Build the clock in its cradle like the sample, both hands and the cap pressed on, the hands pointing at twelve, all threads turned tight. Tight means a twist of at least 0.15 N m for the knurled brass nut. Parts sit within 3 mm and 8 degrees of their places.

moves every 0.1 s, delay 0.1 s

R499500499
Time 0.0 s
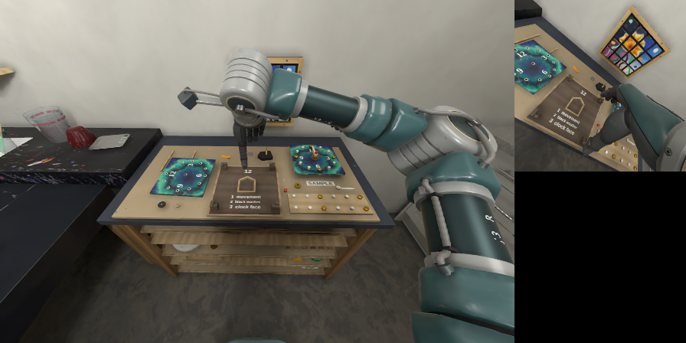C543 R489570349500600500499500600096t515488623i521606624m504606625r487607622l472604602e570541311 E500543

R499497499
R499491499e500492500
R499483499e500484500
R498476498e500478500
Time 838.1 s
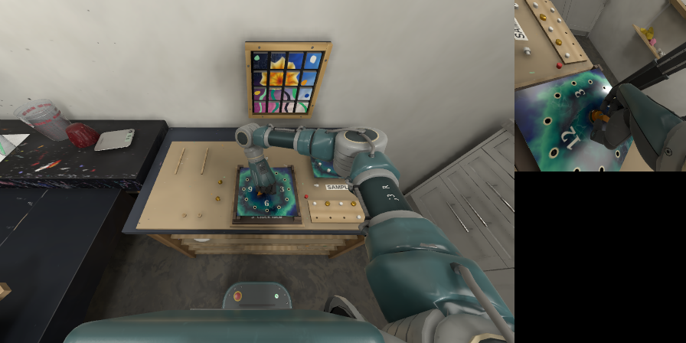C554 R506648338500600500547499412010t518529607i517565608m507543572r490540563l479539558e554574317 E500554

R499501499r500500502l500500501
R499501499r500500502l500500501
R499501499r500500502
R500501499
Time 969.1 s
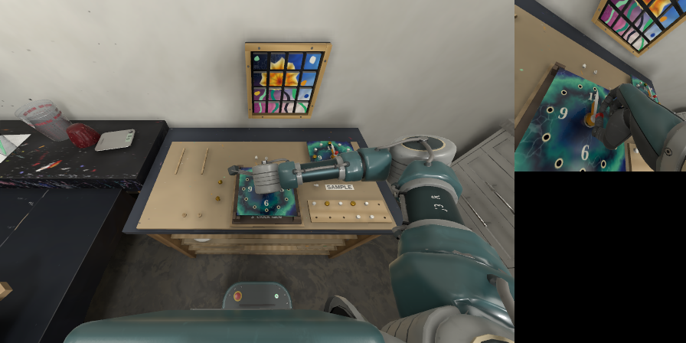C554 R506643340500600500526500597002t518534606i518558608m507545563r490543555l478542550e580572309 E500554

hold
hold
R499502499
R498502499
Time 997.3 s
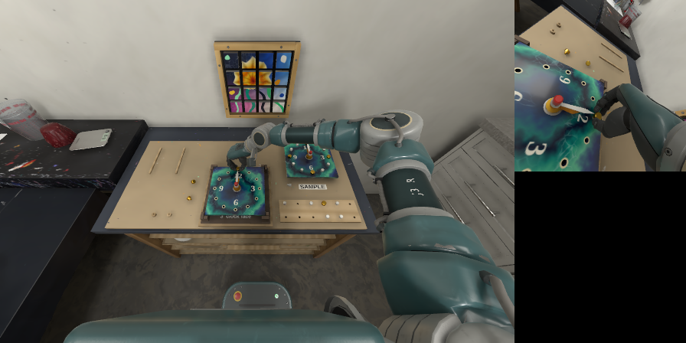C554 R477647361500600501403500526010t515536624i523560625m506561625r490543556l478542551e564564316 E500554

hold
hold
hold
R499500499t500507498i500498500m500495498
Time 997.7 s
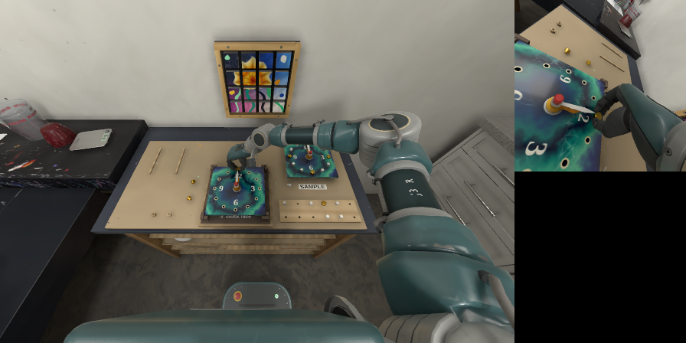C554 R477647361500600501403500526010t515536624i523560625m506561625r490543556l478542551e564564316 E500554

R499501499t500501500i500499500m500499500
Rt500499500i500501500m500501500
Rt500499500i500502500m500502500
Rt500499500i500503500m500503500
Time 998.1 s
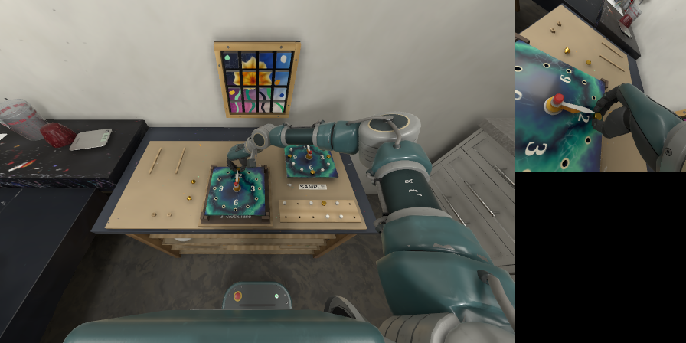C554 R477648361500600501403500526014t515533624i523562625m506563625r490543556l478542551e564565316 E500554

Rt500498500i500503500m500503500
Rt500492500i500506500m500505500r500500503l500499503
Rt500490500i500504500r500499504
R499496499t500493500i500503500r500498507l501498506
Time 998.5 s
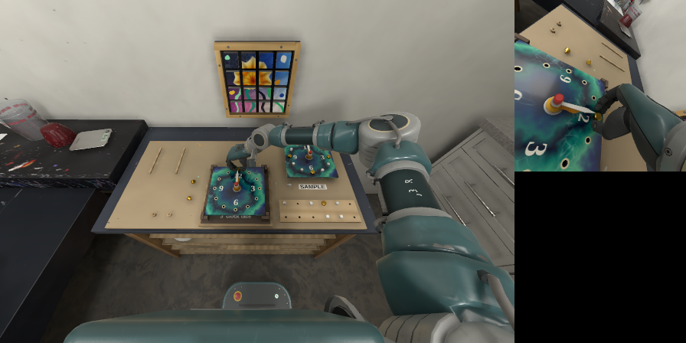C554 R477648361500600501403500526023t515529624i523567625m506567625r490542558l478541553e564565316 E500554

R499492498t500498500l501499503
R499488499r500501503l500500503
R499487498r500500502l500500502
R499483499r500500502
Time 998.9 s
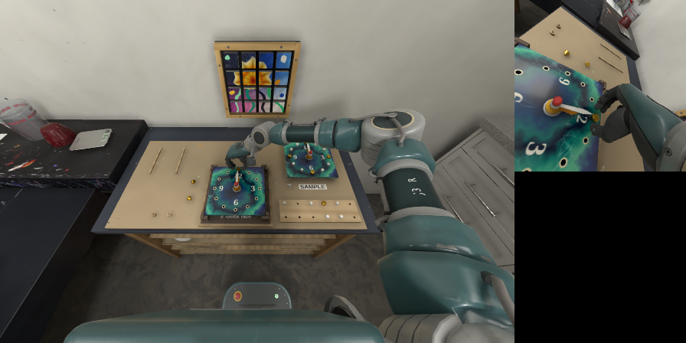C554 R477645361500600501403500526029t515524624i523568625m506569625r490541563l478540557e564563316 E500554

R501482498e503487500
R510488493500504500500r500499501l501500501
R521496488500509500500r500499501
R534502482499513500500
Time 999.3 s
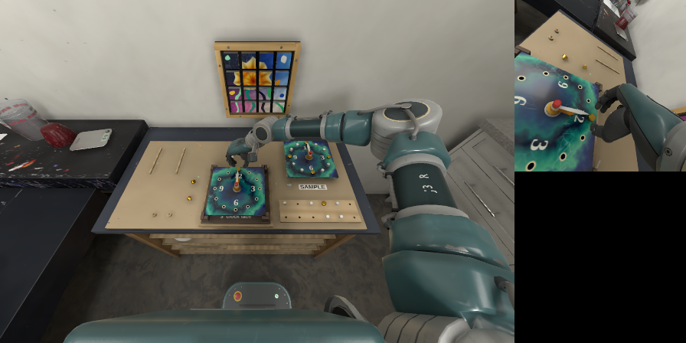C554 R482639359500600501405500531029t515525624i523568625m506569625r490540566l479540559e570556315 E500554

R542504477499516500500e532480485
R548506473499518500500l500499501e542490478
R551506471500520500500e550505470
R555507471500522500500
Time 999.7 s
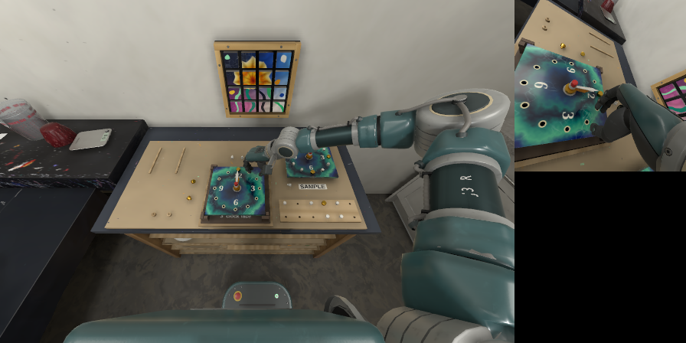C554 R498641351500600500414500550029t515525624i523568625m506569625r490540566l479539560e581550309 E500554

R558508469500523500500
R560508469500523499500
R560508469500523499500
R559508470499523499500e538509443
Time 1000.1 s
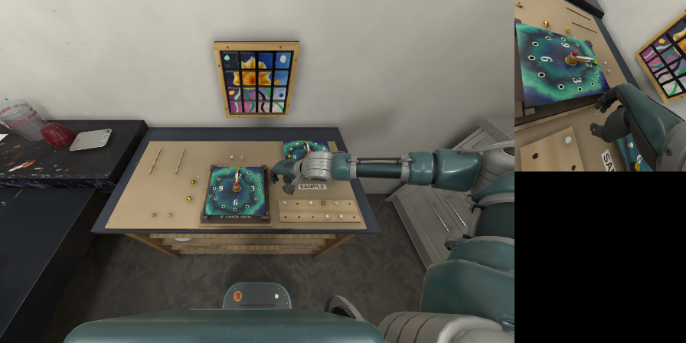C554 R525645338500600501438499578029t515525624i523568625m506569625r490540566l478539560e608560284 E500554

R560508470499524500500e532504441
R560508470500523500500e527501439
R560508470500523499500e522499439
R557507471500522499500e517494443
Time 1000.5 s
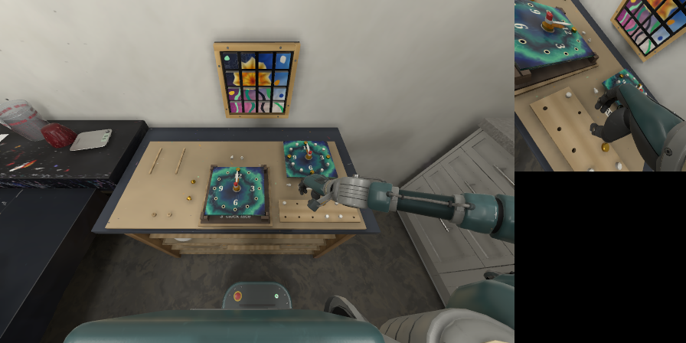C554 R551648326500600501467499594029t515525624i523568625m506569625r490540566l478539560e619561260 E500554

R553507473500521500500
R546506476500518500500
R538505480499515499500
R527503486500511499500
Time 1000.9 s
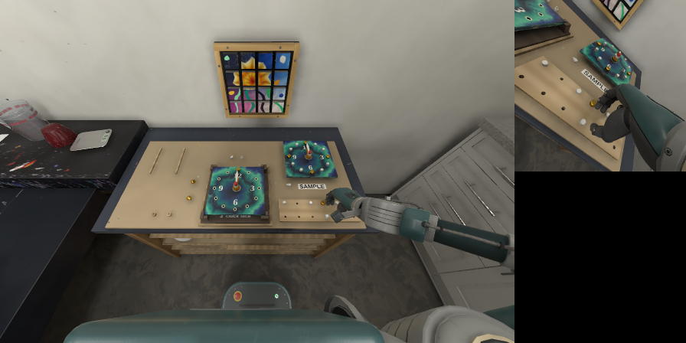C554 R569650317500600501490499600029t515525624i523568625m506569625r490540566l478539560e622559245 E500554

R519502490500507500500
R510501494500504500500
hold
hold
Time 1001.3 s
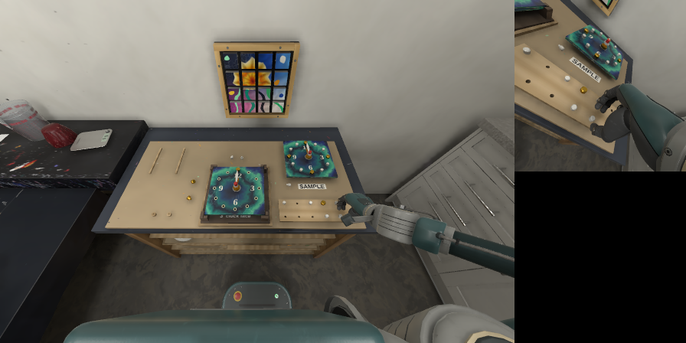C554 R576651314500600501500499600029t515525624i523568625m506569625r490540566l478539560e623557237 E500554

hold
hold
R499507499t500501500m500499500
R499513499t500505500i501496500m500496500
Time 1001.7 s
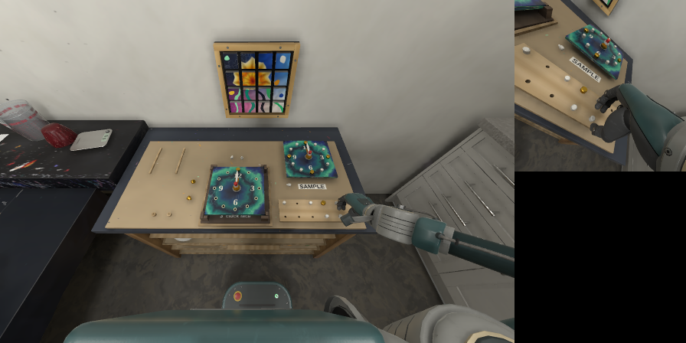C554 R576652314500600501500499600028t515525624i523568625m506568625r490540566l478539560e623558238 E500554

R498515499
R498512500t500501500i500501500m500500501
Rt500505499i499499500m500498500r500500499l501501499
R499502499t500501500i500499500m500499500r500501500l501500500
